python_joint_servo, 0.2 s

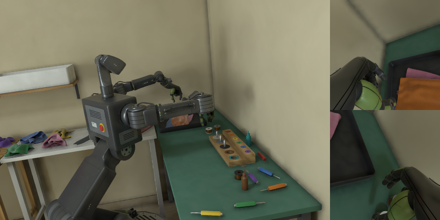R joints 92 35 -100 89 -121 60 -121, 605 -134 51, 2 -2 -100, 99 11 1, 64, tips 15 8 124, 23 87 125, 6 87 125, -10 40 66, -21 39 60. L joints 91 33 -80 68 -109 64 -152, 675 190 148, 3 -4 -100, -99 16 -4, 25, tips 15 -19 124, 15 -75 125, 6 -43 74, -10 -40 66, -21 -39 60. Torso joints 281. Base. Camera -655 -1244 663, 62 73 -29, 74 -67 -12
right.servo_j([1.614, 0.603, -1.739, 1.562, -2.108, 1.039, -2.106])
right.gripper.move(0.064)
right.move_thumb(0.015, 0.008, 0.124)
right.move_index(0.023, 0.087, 0.125)
right.move_middle(0.006, 0.087, 0.125)
right.move_ring(-0.010, 0.040, 0.066)
right.move_little(-0.021, 0.039, 0.060)
left.servo_j([1.588, 0.580, -1.389, 1.188, -1.910, 1.121, -2.646])
left.gripper.move(0.025)
left.move_thumb(0.015, -0.019, 0.124)
left.move_index(0.015, -0.075, 0.125)
left.move_middle(0.006, -0.043, 0.074)
left.move_ring(-0.010, -0.040, 0.066)
left.move_little(-0.021, -0.039, 0.060)
torso.move(0.281)
base.move(0.000, 0.000, 0.000)

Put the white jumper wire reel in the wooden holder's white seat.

right.servo_j([1.628, 0.683, -1.732, 1.616, -2.043, 0.989, -2.246])
right.gripper.move(0.058)
right.move_thumb(0.015, 0.012, 0.124)
right.move_index(0.023, 0.085, 0.125)
right.move_middle(0.006, 0.084, 0.125)
left.move_index(0.016, -0.075, 0.125)
